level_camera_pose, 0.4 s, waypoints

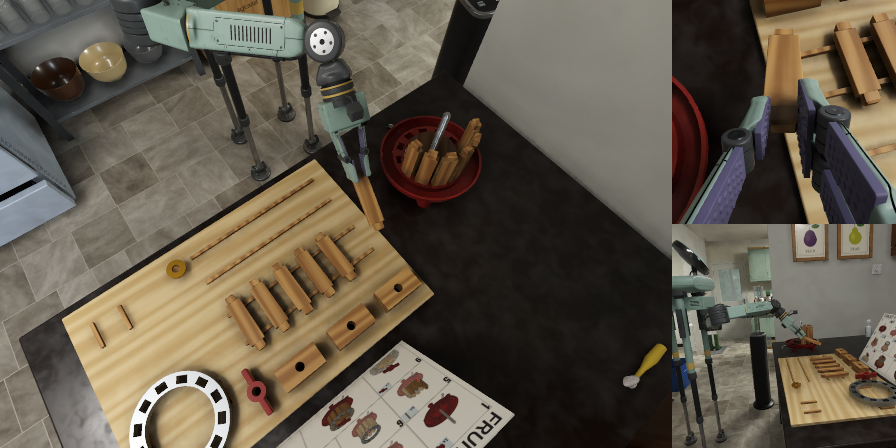R 49 638 408, 27 73 -62, -92 1 -39, 19. Base. Camera 1551, 0 91 41, 100 0 0
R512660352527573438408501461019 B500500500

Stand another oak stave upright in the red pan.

R528642371501597478400500497000
